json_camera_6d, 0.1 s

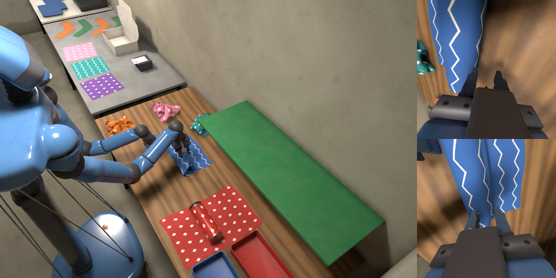R -137 81 1654, 13 63 77, 85 -47 25, 37. L -282 66 1747, 34 48 81, -78 62 -4, 39. Base. Camera 1348, 2 -70 -72
{"right": {"position": [-0.137, 0.081, 1.654], "rotation": [-0.520, -0.618, 0.590, 0.845, -0.473, 0.249], "gripper": 0.037}, "left": {"position": [-0.282, 0.066, 1.747], "rotation": [0.525, 0.619, -0.584, -0.781, 0.623, -0.042], "gripper": 0.039}, "base": [0.000, 0.000, 0.000]}

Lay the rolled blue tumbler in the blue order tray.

{"right": {"position": [-0.134, 0.078, 1.656], "rotation": [-0.520, -0.618, 0.590, 0.843, -0.484, 0.236], "gripper": 0.041}, "left": {"position": [-0.273, 0.056, 1.745], "rotation": [0.525, 0.620, -0.584, -0.782, 0.622, -0.042], "gripper": 0.039}, "base": [0.000, 0.000, 0.000]}
